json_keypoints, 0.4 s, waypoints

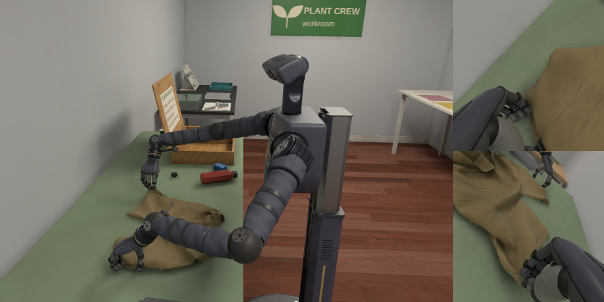R 632 -281 846, 1 5 -100, 9 99 5, 0, tips 15 47 121, 22 56 125, 4 54 124, -13 51 121, -28 52 109. L 594 280 816, 4 -1 -100, -97 25 -4, 50, tips 14 -14 124, 21 -79 125, 4 -79 125, -12 -80 121, -27 -82 110. Base. Camera 254 1288 1588, 2 -94 -33, -100 -3 2
{"right": {"points": [631.7, -287.0, 965.5, 631.5, -290.9, 845.1, 633.4, -271.0, 846.1], "thumb": [15.4, 47.1, 121.0], "index": [22.2, 56.1, 125.1], "middle": [4.3, 54.5, 124.2], "ring": [-12.8, 50.6, 121.4], "little": [-27.6, 52.5, 109.2]}, "left": {"points": [589.2, 281.1, 935.8, 560.2, 288.4, 814.4, 628.0, 270.8, 817.4], "thumb": [14.4, -14.0, 124.4], "index": [20.6, -78.9, 125.5], "middle": [3.8, -79.3, 125.1], "ring": [-12.1, -79.7, 121.2], "little": [-27.0, -81.6, 109.6]}, "base": [0.0, 0.0, 0.000]}

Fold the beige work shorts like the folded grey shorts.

{"right": {"points": [632.6, -286.9, 965.0, 632.3, -290.8, 844.6, 634.2, -270.9, 845.6], "thumb": [17.3, 60.9, 113.9], "index": [20.4, 42.7, 119.5], "middle": [4.7, 49.8, 121.9], "ring": [-12.8, 50.5, 121.4], "little": [-27.5, 52.9, 109.3]}, "left": {"points": [588.3, 281.3, 929.8, 570.4, 285.7, 808.9, 616.5, 273.7, 811.0], "thumb": [15.4, -18.7, 124.4], "index": [20.5, -71.1, 125.5], "middle": [3.8, -71.1, 125.1], "ring": [-12.1, -71.8, 121.3], "little": [-27.1, -74.6, 109.6]}, "base": [-0.1, 0.0, 0.000]}
